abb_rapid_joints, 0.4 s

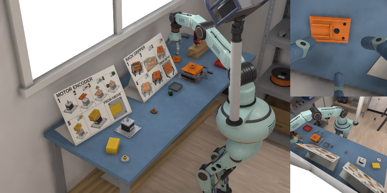R joints 28 60 39 5 75 -112, 599 -319 83, 0 2 -100, 12 99 2, 77, tips 0 -47 146, 40 23 146, -40 23 146. Torso joints 283. Base. Camera -638 1885 1479, 45 -68 -58, -83 -56 1
MoveAbsJ [28.0,60.5,38.6,4.5,75.2,-111.8], vmax, fine, tool0;
g_MoveTo 77.1;
Set_thumb [0.0,-46.7,146.3];
Set_index [40.5,23.1,146.2];
Set_middle [-40.0,23.5,146.5];
Set_torso [283.0];
Set_base [0.0,0.0,0.0];

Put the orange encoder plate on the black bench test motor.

MoveAbsJ [29.6,60.4,41.0,4.1,71.9,-70.6], vmax, fine, tool0;
g_MoveTo 77.4;
Set_thumb [0.0,-46.7,146.2];
Set_index [40.3,23.7,146.5];
Set_middle [-40.3,23.7,146.5];
Set_base [-0.1,0.1,0.0];
